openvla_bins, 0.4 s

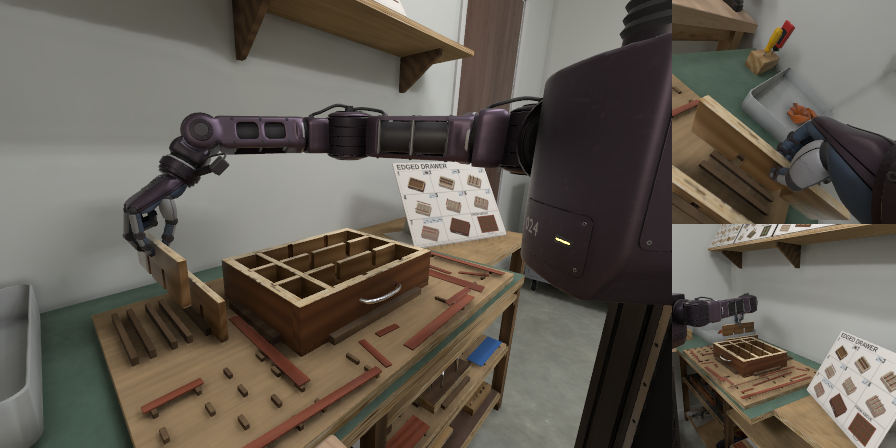R -292 37 498, -1 97 25, -72 17 -67, 7, tips 12 28 105, 20 48 106, 5 49 105, -8 33 49, -18 33 44. Base. Camera 322, 0 -97 -25

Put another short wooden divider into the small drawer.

128 122 127 128 128 128 0 128 128 128 128 128 128 128 128 128 128 128 128 128 129 127 128 128 128
